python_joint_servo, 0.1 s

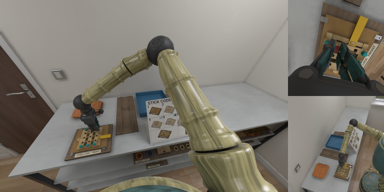R joints 118 2 57 102 -64 -56 -2, 617 196 926, 0 0 -100, -100 7 0, 14. Torso joints 638. Base. Camera 135 -23 1501, 77 -21 -60, -27 -96 0
arm.servo_j([2.055, 0.029, 0.995, 1.775, -1.121, -0.983, -0.035])
arm.gripper.move(0.014)
torso.move(0.638)
base.move(0.000, 0.000, 0.000)

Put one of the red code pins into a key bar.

arm.servo_j([2.048, 0.024, 0.986, 1.775, -1.128, -0.971, -0.030])
arm.gripper.move(0.000)
